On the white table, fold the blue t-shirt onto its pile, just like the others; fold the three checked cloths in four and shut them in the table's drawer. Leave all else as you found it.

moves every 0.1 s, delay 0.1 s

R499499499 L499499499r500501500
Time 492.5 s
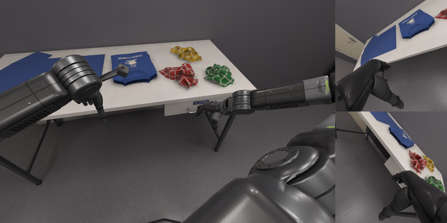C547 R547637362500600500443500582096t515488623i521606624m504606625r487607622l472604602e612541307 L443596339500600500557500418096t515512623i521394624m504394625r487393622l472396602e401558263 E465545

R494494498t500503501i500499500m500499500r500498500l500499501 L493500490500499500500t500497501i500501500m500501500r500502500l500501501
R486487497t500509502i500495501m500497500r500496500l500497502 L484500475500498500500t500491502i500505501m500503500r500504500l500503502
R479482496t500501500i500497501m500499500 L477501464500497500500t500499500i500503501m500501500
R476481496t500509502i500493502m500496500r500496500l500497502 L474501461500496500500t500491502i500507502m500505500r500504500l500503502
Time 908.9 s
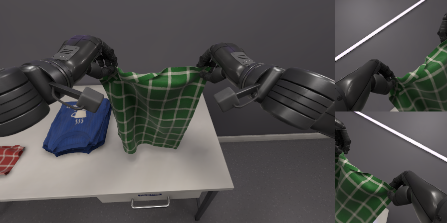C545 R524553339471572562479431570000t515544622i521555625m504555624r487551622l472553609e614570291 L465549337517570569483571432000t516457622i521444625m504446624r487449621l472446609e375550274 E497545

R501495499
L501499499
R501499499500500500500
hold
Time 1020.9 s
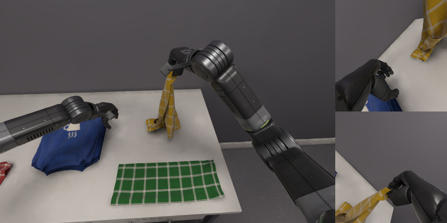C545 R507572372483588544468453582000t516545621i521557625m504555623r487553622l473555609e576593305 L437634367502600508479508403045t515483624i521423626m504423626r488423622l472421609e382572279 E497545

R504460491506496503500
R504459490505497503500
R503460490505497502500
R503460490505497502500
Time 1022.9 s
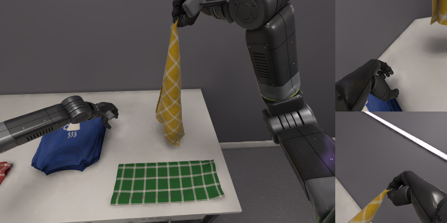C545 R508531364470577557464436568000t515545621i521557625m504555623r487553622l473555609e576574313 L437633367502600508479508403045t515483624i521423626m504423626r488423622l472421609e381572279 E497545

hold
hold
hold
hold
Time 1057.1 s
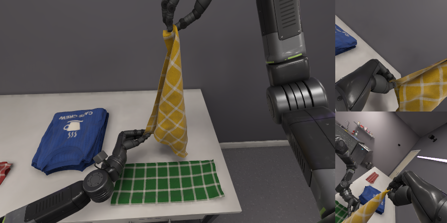C545 R505529346451587494414451490000t515546621i521556624m504555623r487553622l473555609e574559316 L479618338586511550550500413000t514463625i520449626m504452626r488453622l473451609e387609249 E497545

R510501502500505499500 L491495506500517499500
R509501502501505500500 L491495506500517499500
R510501502500506500500 L492495505501516499500
R510501502500506499500 L492496505501516500500
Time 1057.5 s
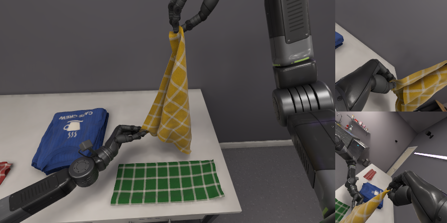C545 R508530348452588498412452497000t515546621i521556624m504555623r487553622l473555609e578561315 L476616339595510528529499404000t514463625i520449626m504451627r488453622l473451609e381602250 E497545

R510502502500505499500 L493497505500516500500
R510502502500505499500 L492495506500517500500
R510503503500506499500 L493494506500517499500
R512503503500507499500 L492492506501515500500
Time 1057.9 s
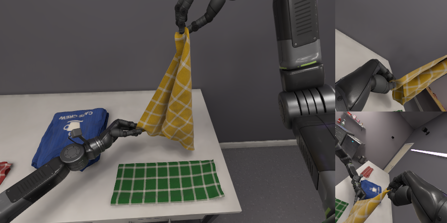C545 R512531349453588501412453504000t515546621i521556624m504555623r487553622l473555609e581562314 L472614341599510506506499400000t514463625i520449626m504451627r488453622l473451609e384606249 E497545

R514505504500509499500 L491488506502508506500
R515506505500512499500 L490485507504502512500
R516508506500514499500 L489482507505498516500
R517508507500515499500 L488482508504497516500
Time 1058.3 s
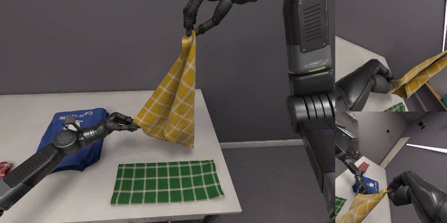C545 R517533352455589507412454515000t515546621i521556624m504555623r487553622l473555609e586564311 L469611344598517493493502400000t514463625i520449626m504451627r488453622l473451609e383602254 E497545

R518509507500515498500 L487481508504497516500
R518510507500515498500 L488481509505497516500
R517510507500514499500 L489481509505497516500
R516510507499514499500 L490481508504497515500
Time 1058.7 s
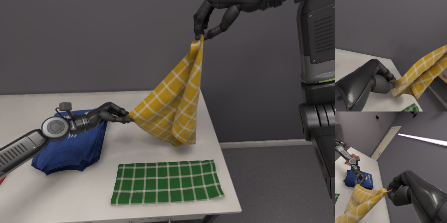C545 R524537355459590516417456533000t515546621i521556624m504555623r487553622l473555609e594567307 L463605348592539499496507400000t514463625i520449626m504451627r488453622l473451609e375587259 E497545

R515510507499514499500 L491480508504497516500
R513512507499513498500 L493479507505498516500
R512512507499513498500 L494479508505498516500
R511512507500513499500 L494479508504497515500
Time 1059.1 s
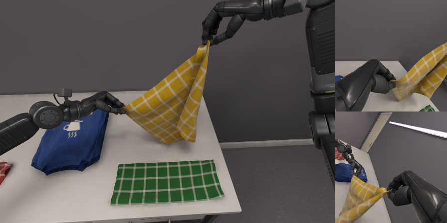C545 R530542359465591523424458550000t515546621i521556624m504555623r487553622l473555609e599570304 L459598352581558505498512401000t514463625i520449626m504451627r488453622l473451609e372575262 E497545

R511512507500514499500 L495479508504497515500
R511513507499514499500 L495479508505497516500
R511513506499514499500 L495478508505497516500
R510513506499513499500i499492498 L496478508505497516500
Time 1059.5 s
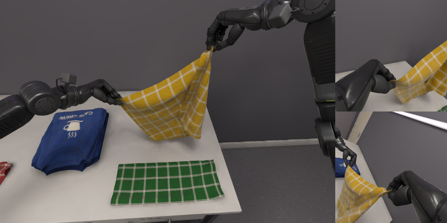C545 R535548363471592528434460564000t515546621i521556624m504555623r487553622l473555609e603572301 L456590356567574512498518402000t514463625i520449626m504451626r488453622l473451609e373571266 E497545

R509513507499513499500 L497479508504497516500
R508513507499513499500 L498480508504497515500
R507513507499514499500t502508497m501499500r500499500l500499500 L500479508505497515500
R506512507499514499500i500492497 L501479508505497516500
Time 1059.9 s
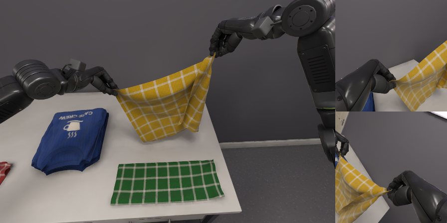C545 R539554366478592531447462576000t515545621i521555625m504555623r487553622l473555609e605574299 L453583360548585520498523403000t514463625i520449626m504452626r488453622l473451609e375567272 E497545

R505513507499514499500m500499500 L502479508504498516500e511483520
R504513507499514499500 L502480508504497516500
R504513507499514499500m500499500 L502479509505497516500
R504513507499514499500 L502479509505497516500
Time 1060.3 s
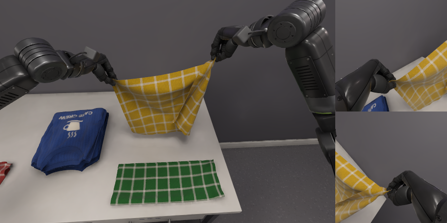C545 R541559369485593533463464585000t515545621i522555625m504554623r487552622l473554609e604576298 L453575364528592526496529404000t514463625i520449626m504452626r488453622l473451609e379560280 E497545

R504513507499514499500r500499500 L501480508504497515500
R503512506499513500500m500499500 L502481507504498514500
R502507504499508500500 L501487504503499510500
Rt502509497
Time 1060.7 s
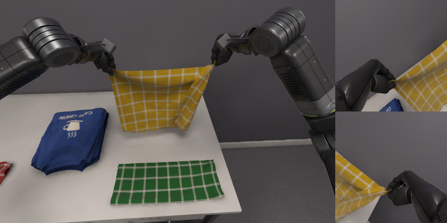C545 R543565373492594534480465592000t515545621i522555625m504554624r487551622l473554609e602577299 L453567368506594533493533406000t514463625i520449626m504452626r488453622l473451609e385554287 E497545

Rl500499500
hold
Ri499491497 L500499499
Rm500498499
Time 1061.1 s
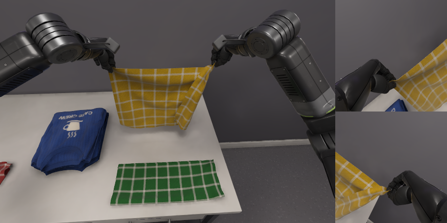C545 R543566373493594533482466592000t515546622i522556625m504554624r487551622l473553609e602578299 L453566368503594534492534406000t514463625i520449626m504452626r488453622l473451609e386554288 E497545

hold
R499499499t502509496r500499500 L501499500
R499499499
L500499499
